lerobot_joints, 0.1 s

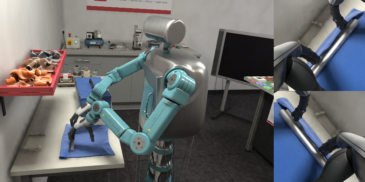R joints 53 34 -75 108 25 -74 61, 466 -97 54, -3 -1 -100, 98 21 -3, 90, tips 15 -6 124, 21 99 126, 4 99 125. L joints 33 15 -48 103 11 -83 38, 467 47 54, -4 0 -100, -97 24 3, 91, tips 15 6 124, 21 -99 126, 4 -100 126. Torso joints 387. Base. Camera 441 1133 768, -21 -91 -37, -98 20 6
{"right_j1.pos": 53.4, "right_j2.pos": 33.6, "right_j3.pos": -74.5, "right_j4.pos": 108.3, "right_j5.pos": 25.5, "right_j6.pos": -73.6, "right_j7.pos": 61.3, "right_grip.pos": 94, "right_thumb_x.pos": 15.0, "right_thumb_y.pos": -5.9, "right_thumb_z.pos": 124.3, "right_index_x.pos": 21.3, "right_index_y.pos": 99.5, "right_index_z.pos": 125.7, "right_middle_x.pos": 4.1, "right_middle_y.pos": 99.3, "right_middle_z.pos": 125.4, "left_j1.pos": 33.3, "left_j2.pos": 14.6, "left_j3.pos": -48.4, "left_j4.pos": 103.4, "left_j5.pos": 11.1, "left_j6.pos": -83.0, "left_j7.pos": 38.3, "left_grip.pos": 95, "left_thumb_x.pos": 14.7, "left_thumb_y.pos": 6.2, "left_thumb_z.pos": 124.2, "left_index_x.pos": 21.1, "left_index_y.pos": -99.4, "left_index_z.pos": 125.6, "left_middle_x.pos": 4.4, "left_middle_y.pos": -99.7, "left_middle_z.pos": 125.5, "t1.pos": 387.4, "forward.pos": 0.0, "left.pos": 0.0, "turn_left.pos": 0.0}

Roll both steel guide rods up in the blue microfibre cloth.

{"right_j1.pos": 53.5, "right_j2.pos": 33.9, "right_j3.pos": -74.2, "right_j4.pos": 107.7, "right_j5.pos": 25.9, "right_j6.pos": -73.1, "right_j7.pos": 60.9, "right_grip.pos": 85, "right_thumb_x.pos": 15.0, "right_thumb_y.pos": 1.1, "right_thumb_z.pos": 124.3, "right_index_x.pos": 21.3, "right_index_y.pos": 93.5, "right_index_z.pos": 125.7, "right_middle_x.pos": 4.1, "right_middle_y.pos": 92.8, "right_middle_z.pos": 125.4, "left_j1.pos": 33.5, "left_j2.pos": 14.8, "left_j3.pos": -48.0, "left_j4.pos": 103.0, "left_j5.pos": 11.3, "left_j6.pos": -82.7, "left_j7.pos": 38.3, "left_grip.pos": 86, "left_thumb_x.pos": 14.8, "left_thumb_y.pos": -0.8, "left_thumb_z.pos": 124.2, "left_index_x.pos": 21.1, "left_index_y.pos": -93.4, "left_index_z.pos": 125.6, "left_middle_x.pos": 4.4, "left_middle_y.pos": -93.8, "left_middle_z.pos": 125.5, "t1.pos": 387.4, "forward.pos": -0.2, "left.pos": 0.0, "turn_left.pos": 0.0}
